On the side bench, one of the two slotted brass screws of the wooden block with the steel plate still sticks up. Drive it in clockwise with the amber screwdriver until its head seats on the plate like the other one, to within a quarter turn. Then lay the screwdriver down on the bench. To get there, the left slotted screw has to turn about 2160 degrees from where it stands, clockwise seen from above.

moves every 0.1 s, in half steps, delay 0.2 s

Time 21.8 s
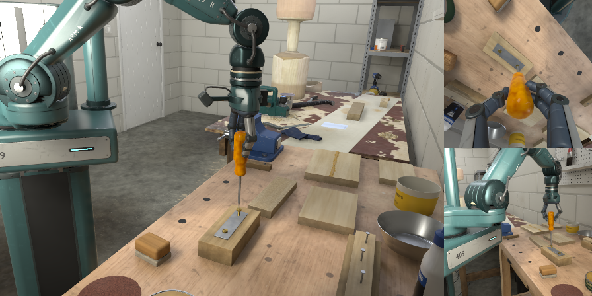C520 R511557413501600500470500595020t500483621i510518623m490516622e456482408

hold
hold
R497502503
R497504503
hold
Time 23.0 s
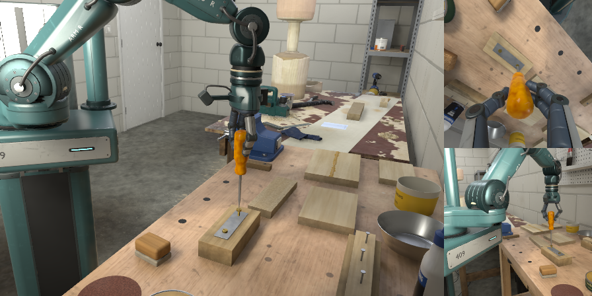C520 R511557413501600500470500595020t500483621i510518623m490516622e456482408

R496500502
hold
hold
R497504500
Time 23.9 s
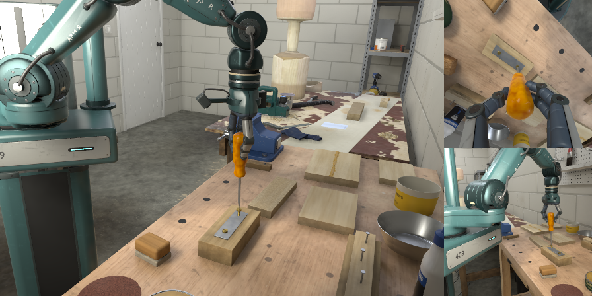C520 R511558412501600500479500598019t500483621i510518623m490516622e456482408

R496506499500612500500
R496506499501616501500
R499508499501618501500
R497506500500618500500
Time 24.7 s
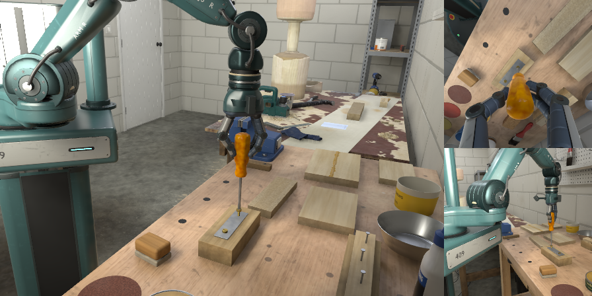C520 R511559412501600500598499519019t500483621i510518623m490516622e456480409

R497506500499616501500
R497508500501616501500
R496508499501618501500e506504500
R496506499500618500500
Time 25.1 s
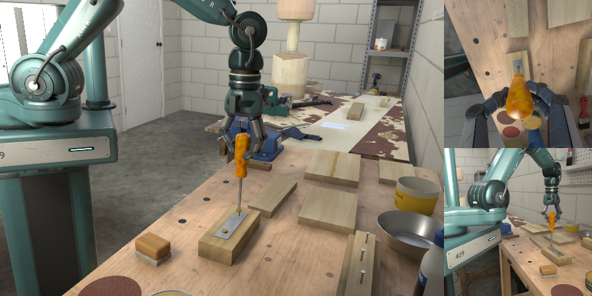C520 R511559412501600500579500438019t500483621i510518623m490516622e457479410

R496506499500618500500
R497508500501608501500
R497506500501556501500
R496504502499504501500
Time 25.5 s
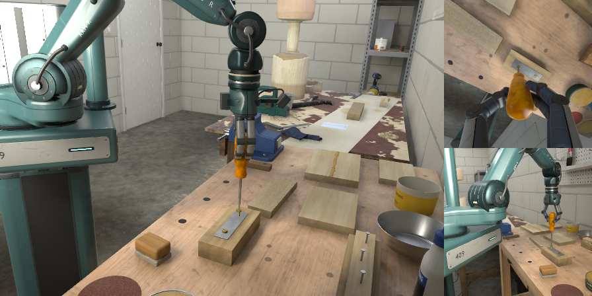C520 R511559412501600500505500400019t500483621i510518623m490516622e457479411

R494500500499484501500
R493494499501480501500
R494488497500478500500
R496486499500470500500
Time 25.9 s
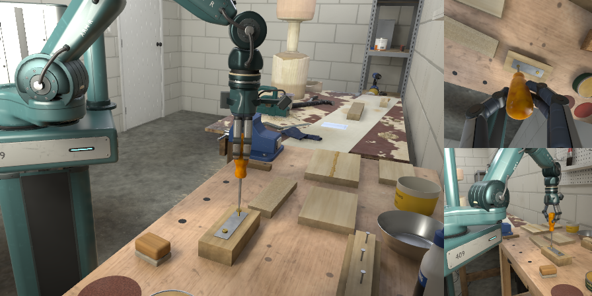C520 R511558412500600500499500400019t500483621i510518623m490516622e457478411

R496490499500438500500
R497494500500404500500
R499498499500388500500
R499500499500386500500
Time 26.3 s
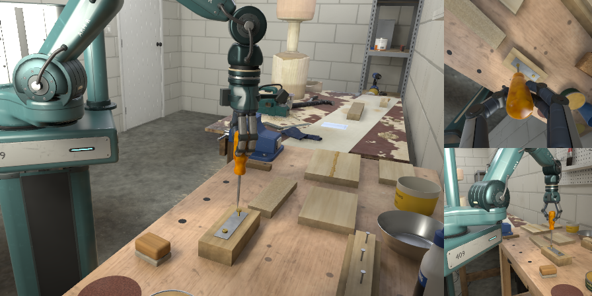C520 R510556412500600500536500407019t500483621i510518623m490516622e456478410

R500498500500386500500
R500498503500384500500
R499498501500384500500
R499498501500384500500
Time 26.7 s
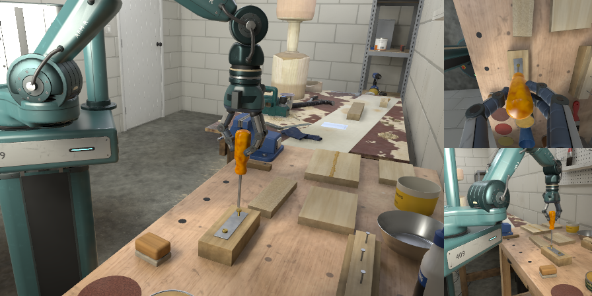C520 R511556412500600500594500467019t500483621i510518623m490516622e456479409

R499498501500384500500
R500498503500386500500
R500498503500386500500
R499498501500386500500
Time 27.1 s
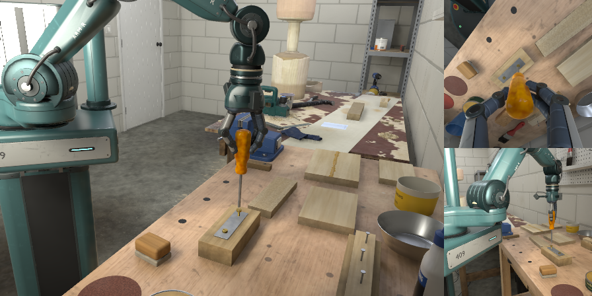C520 R511556412500600500586500551019t500483621i510518623m490516622e456480409

R497498503500392500500
R497498503500404500500
R497500503500432500500
R496500502500460500500
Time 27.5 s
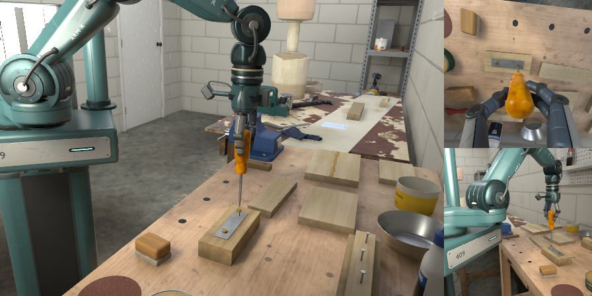C520 R511556412500600500521500598019t500483621i510518623m490516622e456481408

R496498502501482499500
Rt500522490i500477489
R497498500500500500500
hold
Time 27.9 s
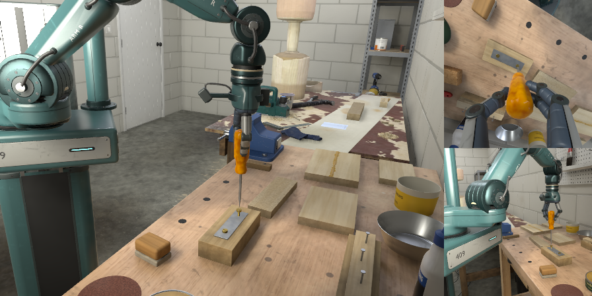C520 R511556412500600501494499600019t500483621i510518623m490516622e456482408

hold
R496502502499500499500
R494506500
hold
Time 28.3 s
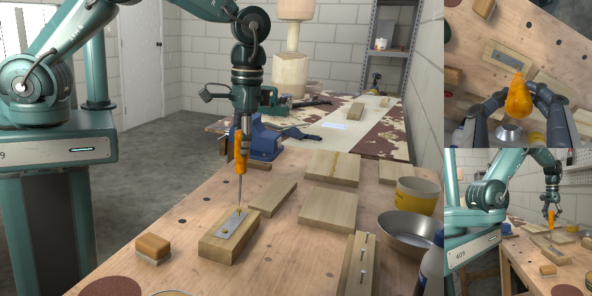C520 R511557412500600500494500600019t500482621i510517622m490515622e456482408

hold
hold
R499502501
R499506501
hold
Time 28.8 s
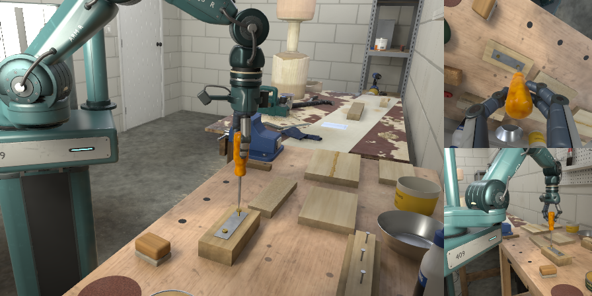C520 R511558412500600500494500600019t500482621i510517622m490515622e456482408

hold
hold
R496502502
R493508502500502500500
R493508502500518500500
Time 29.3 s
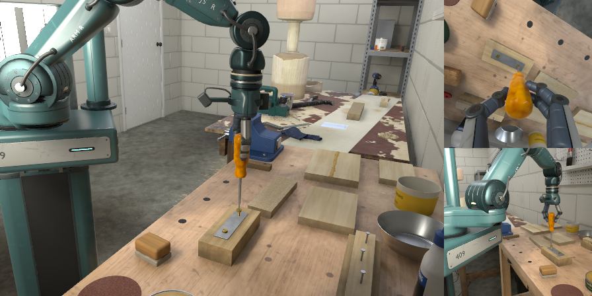C520 R511558412500600500494500600019t500482621i510517622m490515622e456482408

R496506502500540500500
R497506500501570501500
R497506500501594501500
R497506500501606501500
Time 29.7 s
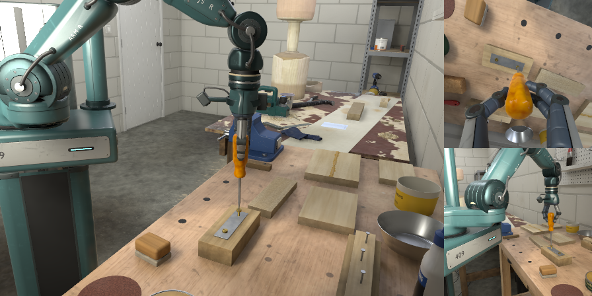C520 R511559412501600500515500599019t500482621i510517622m490515622e456482408

R497508500500608500500
R497508500500608500500
R496506502500608500500
R497506500501610501500
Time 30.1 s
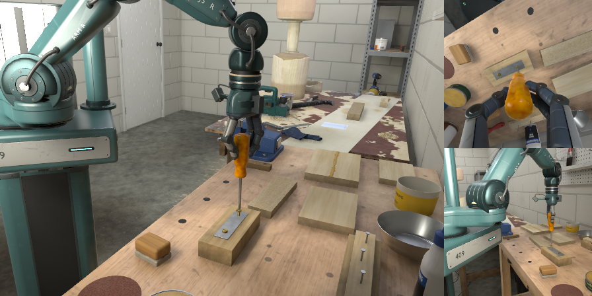C520 R511559412501600500579500561019t500482621i510517622m490515622e457481409

R497506500501610501500
R496506499500608500500e504506498
R496506499500608500500
R496506499500608500500
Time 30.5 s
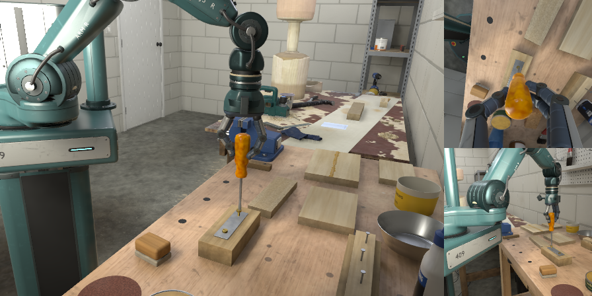C520 R511559413500600500599500485019t500482621i510517622m490515622e457480409

R497508500500608500500
R497508500501610501500
R497506500501610501500
R497506500500608500500
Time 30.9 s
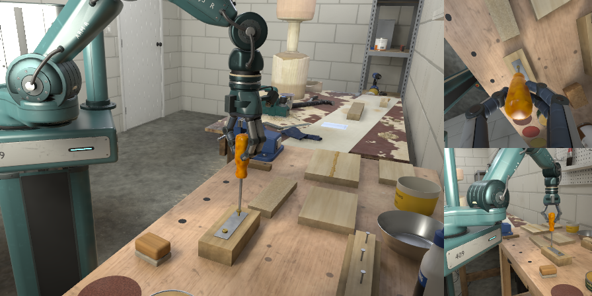C520 R511559412501600500559500419019t500482621i510517622m490515622e457480410

R496506499500598500500
hold
R496504499500502500500
R497500500500482500500
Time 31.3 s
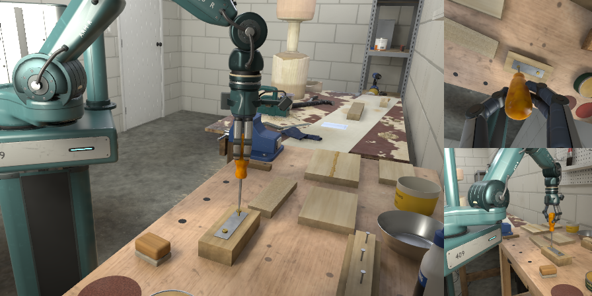C520 R511559412501600500491500400019t500482621i510517622m490515622e457479411

R494494500499482501500
R494488500500480500500
R496486502500470500500
R496490499500438500500
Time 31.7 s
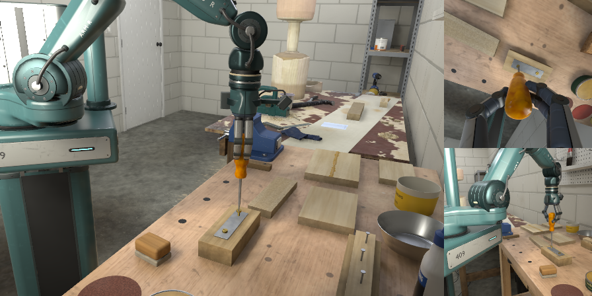C520 R511558412500600500503500400019t500482621i510517622m490515622e457479411

R497494500500404500500
R497498500500388500500
R497498500500384500500
R497498500500384500500
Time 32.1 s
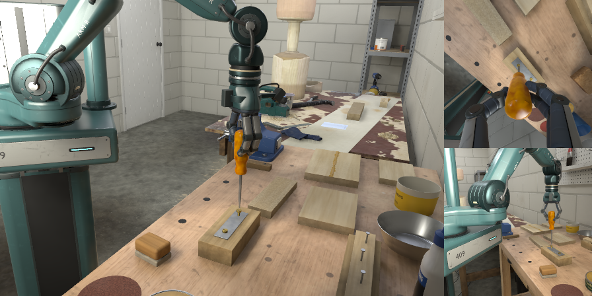C520 R511557412500600500555500416019t500482621i510517622m490515622e456479410

R499498501500384500500
R499498501500384500500
R499500501500386500500
R500500500500386500500
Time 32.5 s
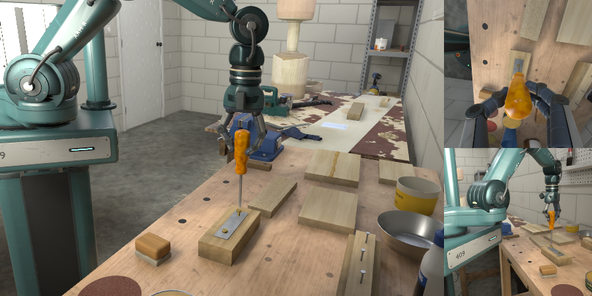C520 R511557412500600500599500489019t500482621i510517622m490515622e456480409

R497498500500384500500
R499498501501384499500
R499498501501386499500
R497498503500392500500
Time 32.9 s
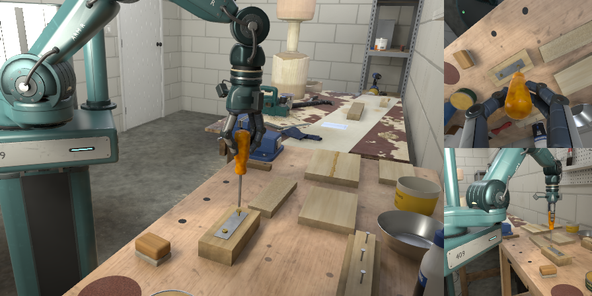C520 R511557412500600500573500569019t500482621i510517622m490515622e456481408

R497498503499404499500
R499498501499432499500
R496498502500460500500
R496498502500482500500
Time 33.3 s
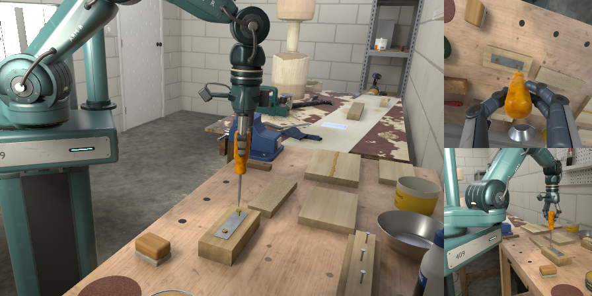C520 R511557412500600500506500600019t500482621i510517622m490515622e456482408

hold
Rt500524489i500478490
R497498500500500500500
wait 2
R499502501
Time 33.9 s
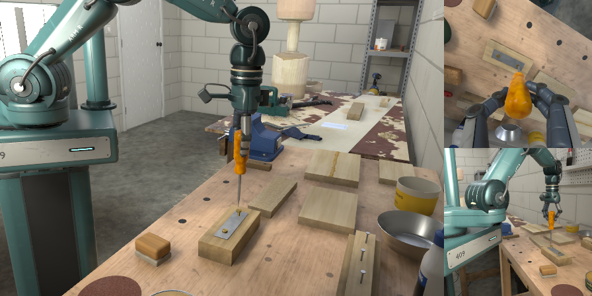C520 R511557412500600500493500600019t500482621i510517622m490515622e456482408

R499506501
hold
R497500500
hold
hold
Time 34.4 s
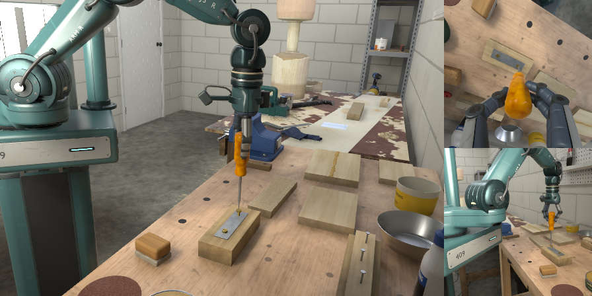C520 R512558412500600500494500600019t500482621i510517622m490515622e456482408

R497502500
R497506500
hold
hold
R499498501
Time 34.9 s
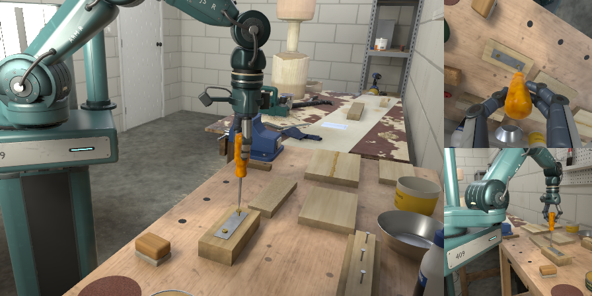C520 R512558412500600500494500600019t500482621i510517622m490515622e456482407

R499496501
R497496500
hold
R496496502
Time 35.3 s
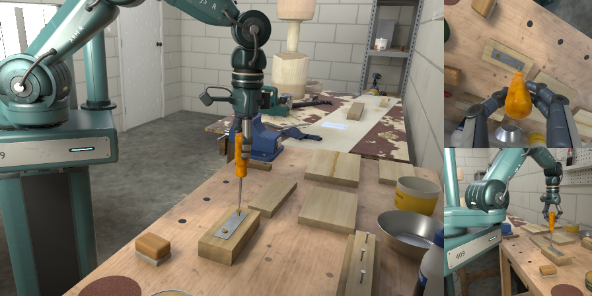C520 R512558412500600500494500600019t500482621i510517622m490515622e457483408

hold
hold
R496502502
R496506502
hold
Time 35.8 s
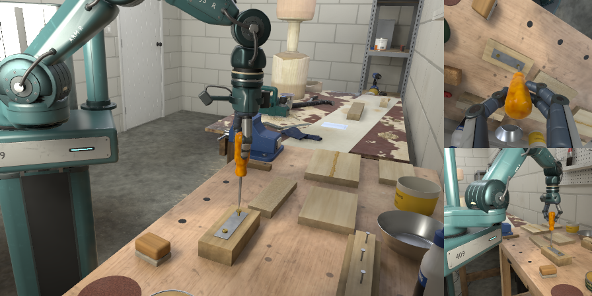C520 R512558412500600500494500600019t500482621i510517622m490515622e456482408

hold
R497498500
R497496500
R496496502
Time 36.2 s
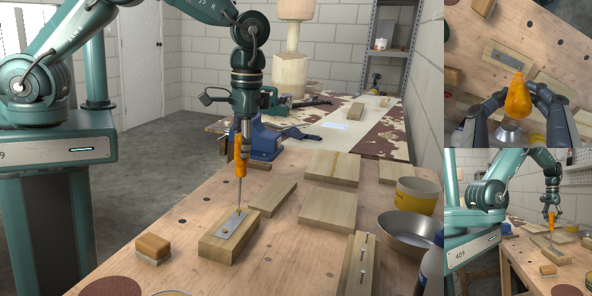C520 R512558412500600500494500600019t500482621i510517622m490515622e456482408

R496496502
hold
hold
R499502501
R499506501
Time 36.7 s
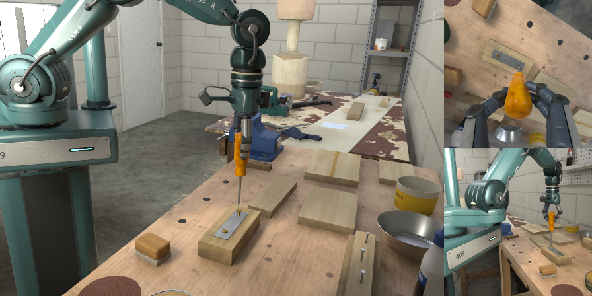C520 R511558412500600500494500600019t500482621i510517622m490515622e456482408

hold
hold
R497496500
R497490500
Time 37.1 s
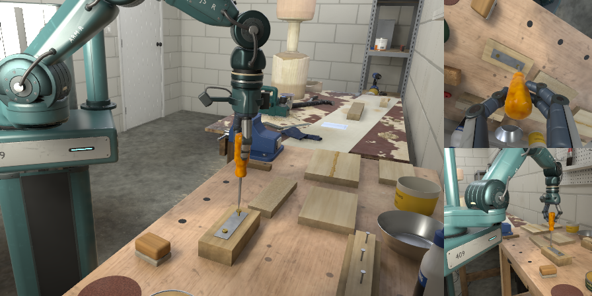C520 R512558412500600500494500600019t500482621i510517622m490515622e457482408

R497490500
hold
R499496501
hold
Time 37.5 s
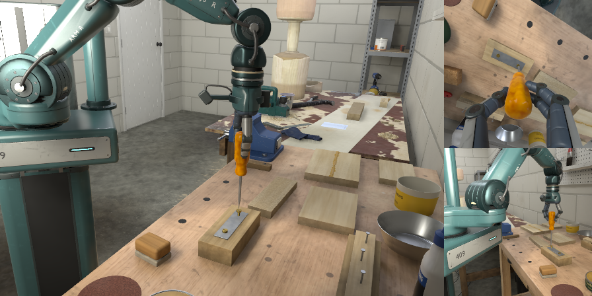C520 R512557412500600500494500600019t500482621i510517622m490515622e456482408

hold
R496498502
hold
R496502502
R497504500
R497504500
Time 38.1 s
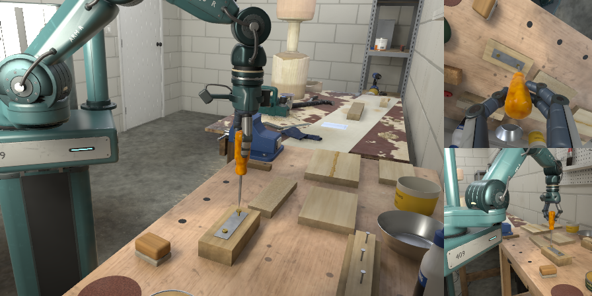C520 R512557412500600500494500600019t500482621i510517622m490515622e456482408

hold
Ri500479491m500484494
hold
hold
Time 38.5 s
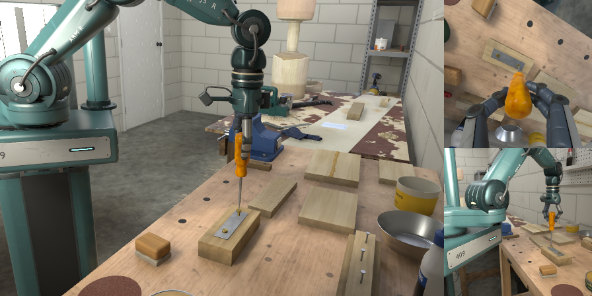C520 R512558412500600500494500600019t500482621i510517622m490515622e456482408

R496502502
R496504502
R496504502
hold
hold
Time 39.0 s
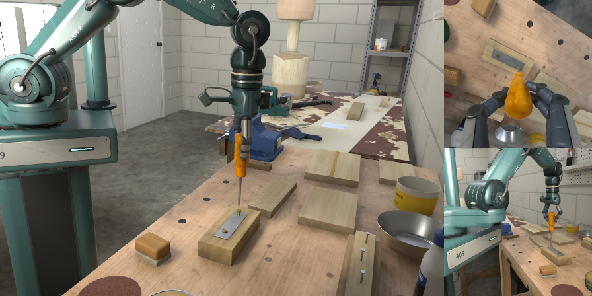C520 R512558412500600500494500600019t500482621i510517622m490515622e456482407

R497498500
R497496500
R497496500
hold
R496496502
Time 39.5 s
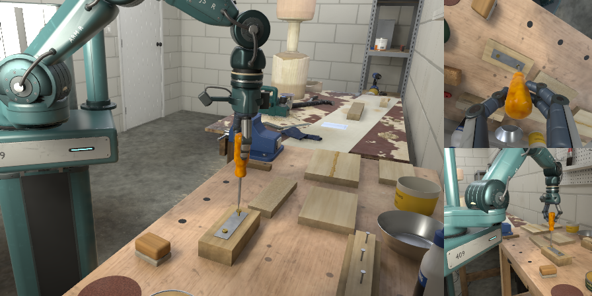C520 R512558412500600500494500600019t500482621i510517622m490515622e456482408

hold
hold
R499502501
R499506501
R499504501
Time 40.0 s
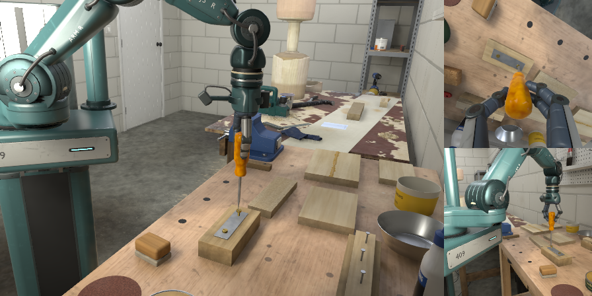C520 R511558412500600500494500600019t500482621i510517622m490515622e456482408

hold
hold
R497500500
R497496500
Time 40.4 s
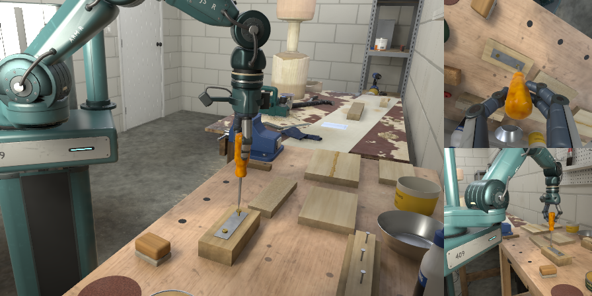C520 R512558412500600500494500600019t500482621i510517622m490515622e457483408

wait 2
R496496502
hold
R499498501
R499502501
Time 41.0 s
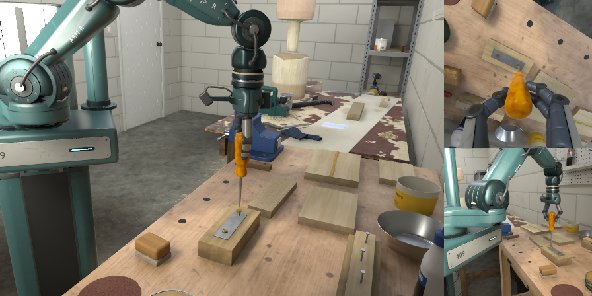C520 R512558412500600500494500600019t500482621i510517622m490515622e456482408

R499506501
R497504500
hold
hold
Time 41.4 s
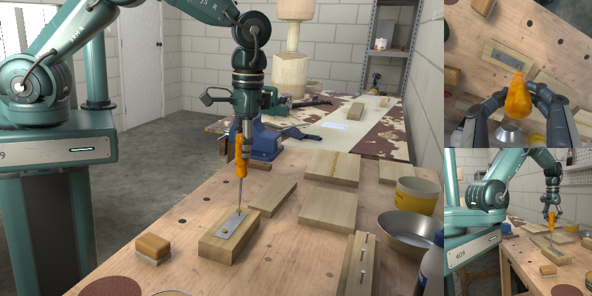C520 R512559412500600500494500600019t500482621i510517622m490515622e457483408

hold
R494504503
R492508503500502500500
R490508502500520500500
R493506502500542500500
